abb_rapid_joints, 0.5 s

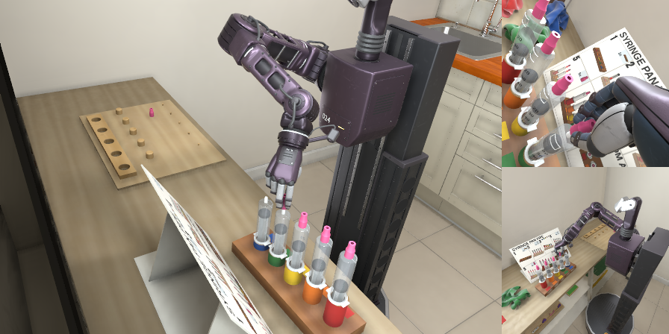R joints 114 -1 -105 104 70 -55 78, 419 198 215, 3 4 -100, 77 64 5, 9, tips 12 28 104, 20 48 105, 5 51 106, -9 36 47, -18 35 43. Torso joints 632. Base. Camera 865 731 765, -46 -69 -56, -86 51 6
MoveAbsJ [114.4,-0.6,-104.6,104.2,69.9,-55.0,78.0], vmax, fine, tool0;
g_MoveTo 8.7;
Set_thumb [11.8,28.2,103.9];
Set_index [19.5,47.9,104.8];
Set_middle [4.7,51.1,105.6];
Set_ring [-8.7,36.2,47.0];
Set_little [-18.4,35.4,42.8];
Set_torso [631.5];
Set_base [0.0,0.0,0.0];

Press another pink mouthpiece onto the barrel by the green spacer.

MoveAbsJ [112.1,-1.1,-106.1,104.8,66.0,-54.7,80.4], vmax, fine, tool0;
g_MoveTo 0.0;
Set_thumb [13.1,43.4,98.9];
Set_index [18.5,42.0,102.8];
Set_middle [4.6,42.9,102.3];
Set_ring [-9.0,35.6,46.9];
Set_little [-18.1,35.4,42.7];
Set_base [0.0,-0.2,0.0];
